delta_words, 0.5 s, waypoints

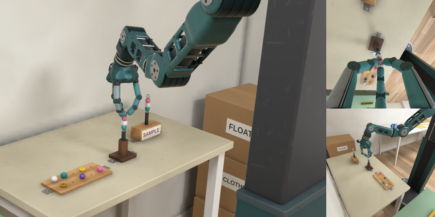R -84 579 1611, 11 98 -14, 61 -18 -77, 15, tips 0 -15 152, 13 8 152, -14 8 154. Base. Camera 740, 2 33 94, 100 -7 0

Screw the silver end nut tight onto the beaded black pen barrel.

R right 6 up 56 near 13 open 35t500482500i514509500m486508499 B500500500
